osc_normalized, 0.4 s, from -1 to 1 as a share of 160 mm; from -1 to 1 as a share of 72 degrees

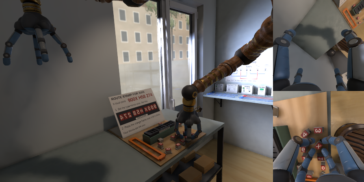R 492 -294 38, 13 -9 -99, -62 77 -15, 38, tips 0 -29 179, 30 0 179, 0 29 179, -29 0 179. L 763 340 534, 0 0 -100, 0 -100 0, 195, tips 0 110 179, 110 0 179, 0 -110 179, -110 0 179. Base. Camera 43 412 483, 78 -60 -18, -62 -78 -8

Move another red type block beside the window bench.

[0.236, 0.055, 0.235, 0.013, 0.034, 0.020, 0.57, 0.000, -0.010, -0.006, 0.011, 0.000, 0.000, 0.000, 0.000, 0.000, -0.008, 0.000, 0.000, -0.002, -0.001, 0.001, 0.000, 0.000, 0.000, -1.00, 0.000, 0.000, 0.000, 0.000, 0.000, 0.000, 0.000, 0.000, 0.000, 0.000, 0.000, 0.000, 0.000, 0.000, 0.000]
